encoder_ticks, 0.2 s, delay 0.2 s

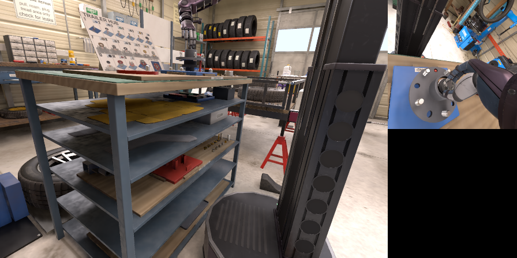R joints 84 46 -113 83 130 -64 -103, 440 -167 999, 0 0 -100, -53 85 0, 24, tips 12 21 105, 20 58 106, 6 58 105, -8 34 55, -18 33 50. Torso joints 828. Base. Camera 131 707 891, 28 -91 -30, -95 -31 5
2999,2566,760,2990,3532,1317,876,24,12,21,105,20,58,106,6,58,105,-8,34,55,-18,33,50,828,0,0,2048

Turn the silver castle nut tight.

3098,2679,587,3220,3379,1777,1463,7,15,37,100,19,47,102,5,50,102,-8,34,52,-17,33,47,833,0,0,2048
